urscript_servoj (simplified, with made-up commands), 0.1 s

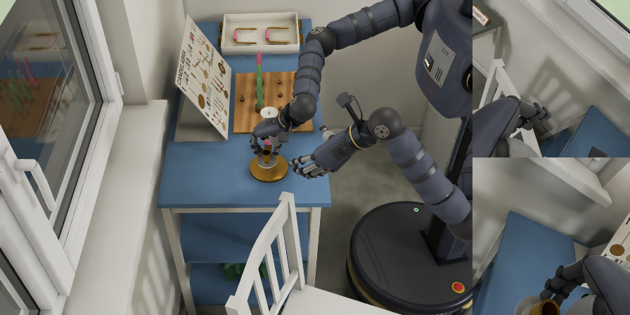R joints 74 2 -83 72 37 -98 100, 616 16 188, 0 0 -100, 83 -56 0, 25, tips 13 25 124, 24 64 125, 6 64 126, -10 40 58, -21 40 53. L joints 44 47 -14 118 63 -90 102, 551 218 394, 25 -80 -55, -75 -52 42, 96, tips 15 12 123, 21 -106 124, 4 -106 125, -13 -107 122, -28 -104 102. Torso joints 769. Base. Camera 842 1123 1332, -9 -69 -72, -98 18 -6
right: servoj([1.2974, 0.0425, -1.4465, 1.2569, 0.6406, -1.7181, 1.7408])
right: rq_move(190)
right: set_thumb([0.013, 0.025, 0.124])
right: set_index([0.024, 0.064, 0.125])
right: set_middle([0.006, 0.064, 0.126])
right: set_ring([-0.010, 0.040, 0.058])
right: set_little([-0.021, 0.040, 0.053])
left: servoj([0.7608, 0.8280, -0.2467, 2.0572, 1.0978, -1.5628, 1.7860])
left: rq_move(0)
left: set_thumb([0.015, 0.012, 0.123])
left: set_index([0.021, -0.106, 0.124])
left: set_middle([0.004, -0.106, 0.125])
left: set_ring([-0.013, -0.107, 0.122])
left: set_little([-0.028, -0.104, 0.102])
set_torso([0.769])
set_base([0.000, 0.000, 0.0000])

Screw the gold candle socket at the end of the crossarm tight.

right: servoj([1.2932, -0.0046, -1.4294, 1.1882, 0.6396, -1.7792, 1.8066])
right: rq_move(177)
right: set_thumb([0.014, 0.022, 0.124])
right: set_index([0.024, 0.067, 0.125])
right: set_middle([0.006, 0.067, 0.126])
right: set_ring([-0.009, 0.040, 0.059])
right: set_little([-0.021, 0.039, 0.054])
left: servoj([0.7620, 0.8273, -0.2476, 2.0591, 1.0972, -1.5642, 1.7881])
set_base([0.000, 0.000, 0.0006])
